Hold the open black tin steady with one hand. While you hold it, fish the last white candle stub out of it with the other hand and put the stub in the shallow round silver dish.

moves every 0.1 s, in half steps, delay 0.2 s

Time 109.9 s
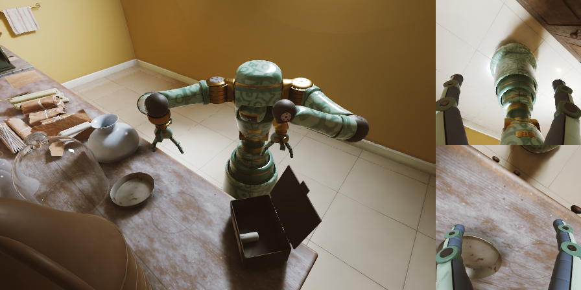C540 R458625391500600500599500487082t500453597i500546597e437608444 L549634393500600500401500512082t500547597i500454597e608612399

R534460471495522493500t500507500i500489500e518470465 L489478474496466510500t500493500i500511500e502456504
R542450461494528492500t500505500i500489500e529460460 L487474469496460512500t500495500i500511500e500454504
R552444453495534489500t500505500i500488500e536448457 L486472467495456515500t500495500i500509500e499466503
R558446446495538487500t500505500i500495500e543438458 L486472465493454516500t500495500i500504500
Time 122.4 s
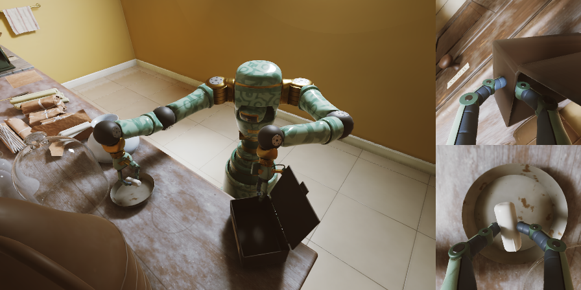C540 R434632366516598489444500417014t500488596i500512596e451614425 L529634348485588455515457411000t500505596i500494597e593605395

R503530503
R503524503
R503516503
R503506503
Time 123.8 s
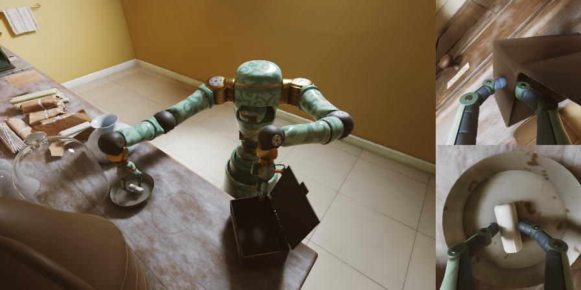C540 R434641365516598489444500417019t500485596i500515596e450619426 L529634348485588455515457411000t500505596i500494597e593605395

R506456508
R509436511e502462495
R515428515e497456499
R518432518e493456505
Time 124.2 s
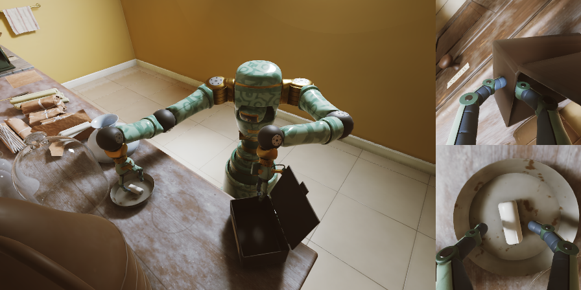C540 R435633366516598489444500417041t500474596i500526596e450614425 L529634348485588455515457411000t500505596i500494597e593605395

R517450515e495464509
R512468513e496474506
R507482508
hold
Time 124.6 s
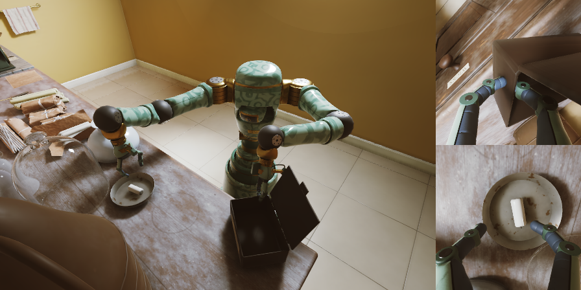C540 R438621369516598489444500417042t500473596i500526596e448606428 L529634348485588455515457411000t500505596i500494597e593605395

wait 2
L503496503t500496498i500506498
Lt500499500i500501500
L502494504t500502500i500498500
L502492504t500504500i500496500
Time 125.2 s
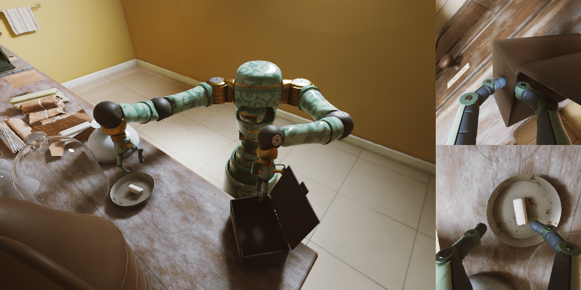C540 R438620369516598489444500417042t500473596i500526596e448606428 L529633348485588455515457411001t500505597i500493597e593605395

L502488506t500511499i500490499e498492501
L505482507t500513499i500489499e501488502
L506462510t500510500i500491500e499478503
L507442517
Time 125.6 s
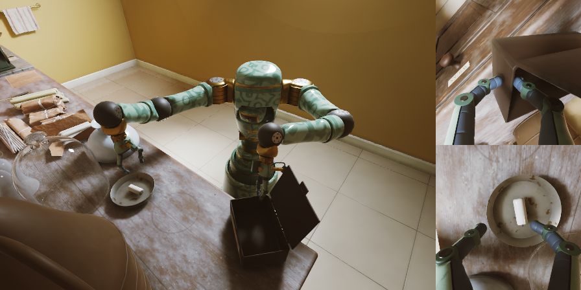C540 R438620369516598489444500417042t500473596i500526596e448606428 L530631349485588454515456411018t500515596i500486597e593604395

L508436520
L508436519
L506448515
L505466511
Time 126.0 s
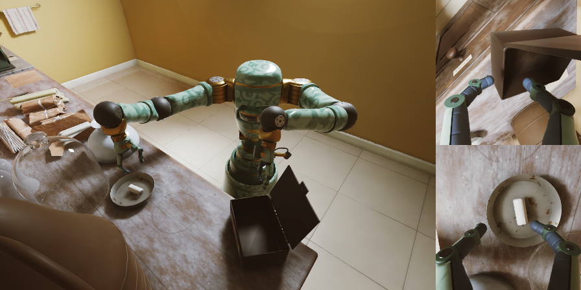C540 R438620369516598489444500417042t500473596i500526596e448606428 L531618352485588454515456411028t500520597i500481597e593597396

L503484507
L503494503
hold
hold
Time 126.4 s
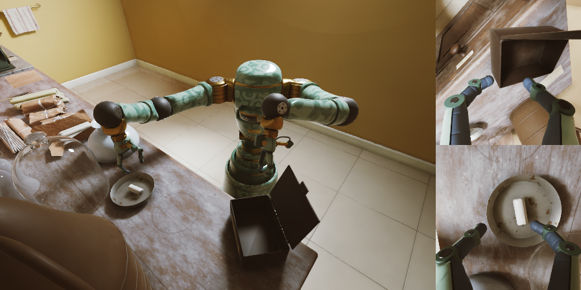C540 R438620369516598489444500417042t500473596i500526596e448606428 L531613354485588454515456411028t500520597i500481597e593594397

hold
hold
hold
hold
L505498502
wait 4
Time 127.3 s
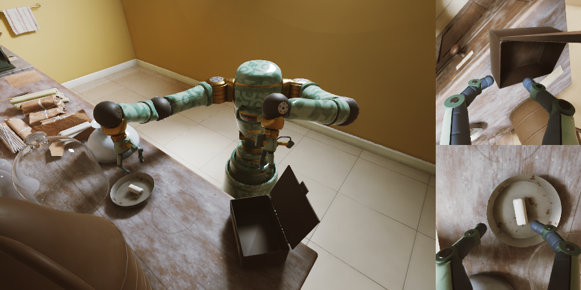C540 R438620369516598489444500417042t500473596i500526596e448606428 L531613354485588454515456411028t500520597i500481597e594594397

hold
hold
hold
hold
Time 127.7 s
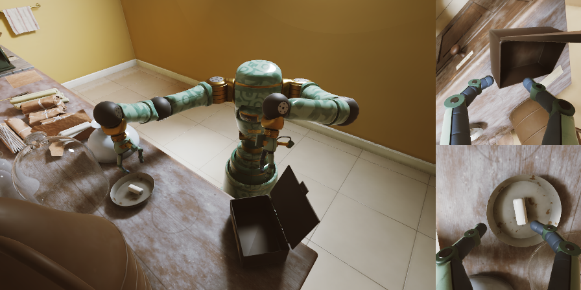C540 R438620369516598489444500417042t500473596i500526596e448606428 L531613354485588454515456411028t500520597i500481597e594594397

hold
hold
hold
hold
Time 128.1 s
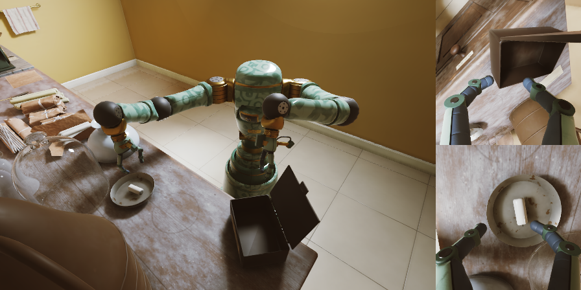C540 R438620369516598489444500417042t500473596i500526596e448606428 L531613354485588454515456411028t500520597i500481597e594594397

done
